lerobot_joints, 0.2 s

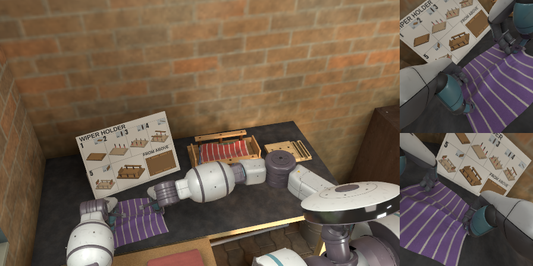R joints 122 -14 -92 74 50 -87 90, 716 406 35, 0 1 -100, 100 0 0, 0, tips 22 56 150, 29 70 153, 6 61 152. L joints 121 84 -92 93 94 -46 -8, 732 591 23, 1 0 -100, -96 27 -1, 60, tips 21 -18 153, 30 -98 155, 5 -98 155. Torso joints 294. Base. Camera -265 565 1261, 73 -26 -63, -35 -94 -1
{"right_j1.pos": 122.4, "right_j2.pos": -14.3, "right_j3.pos": -92.0, "right_j4.pos": 73.7, "right_j5.pos": 50.2, "right_j6.pos": -86.7, "right_j7.pos": 89.9, "right_grip.pos": 0, "right_thumb_x.pos": 22.0, "right_thumb_y.pos": 55.9, "right_thumb_z.pos": 150.1, "right_index_x.pos": 29.3, "right_index_y.pos": 69.6, "right_index_z.pos": 153.3, "right_middle_x.pos": 5.7, "right_middle_y.pos": 60.7, "right_middle_z.pos": 152.3, "left_j1.pos": 121.0, "left_j2.pos": 83.5, "left_j3.pos": -91.7, "left_j4.pos": 93.2, "left_j5.pos": 94.0, "left_j6.pos": -46.5, "left_j7.pos": -8.0, "left_grip.pos": 51, "left_thumb_x.pos": 21.4, "left_thumb_y.pos": -17.6, "left_thumb_z.pos": 153.1, "left_index_x.pos": 30.0, "left_index_y.pos": -98.1, "left_index_z.pos": 155.0, "left_middle_x.pos": 5.4, "left_middle_y.pos": -98.3, "left_middle_z.pos": 154.6, "t1.pos": 293.6, "forward.pos": 0.0, "left.pos": 0.0, "turn_left.pos": 0.0}

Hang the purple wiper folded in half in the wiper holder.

{"right_j1.pos": 122.3, "right_j2.pos": -14.4, "right_j3.pos": -92.0, "right_j4.pos": 73.6, "right_j5.pos": 50.2, "right_j6.pos": -86.6, "right_j7.pos": 89.9, "right_grip.pos": 0, "right_thumb_x.pos": 22.7, "right_thumb_y.pos": 63.4, "right_thumb_z.pos": 147.2, "right_index_x.pos": 29.1, "right_index_y.pos": 61.8, "right_index_z.pos": 150.4, "right_middle_x.pos": 6.1, "right_middle_y.pos": 60.3, "right_middle_z.pos": 152.2, "left_j1.pos": 120.5, "left_j2.pos": 83.4, "left_j3.pos": -91.8, "left_j4.pos": 93.1, "left_j5.pos": 94.0, "left_j6.pos": -46.0, "left_j7.pos": -8.1, "left_grip.pos": 51, "left_thumb_x.pos": 21.5, "left_thumb_y.pos": -17.4, "left_thumb_z.pos": 153.1, "left_index_x.pos": 30.1, "left_index_y.pos": -98.0, "left_index_z.pos": 155.1, "left_middle_x.pos": 5.5, "left_middle_y.pos": -97.5, "left_middle_z.pos": 154.7, "t1.pos": 293.6, "forward.pos": 0.0, "left.pos": 0.0, "turn_left.pos": 0.0}
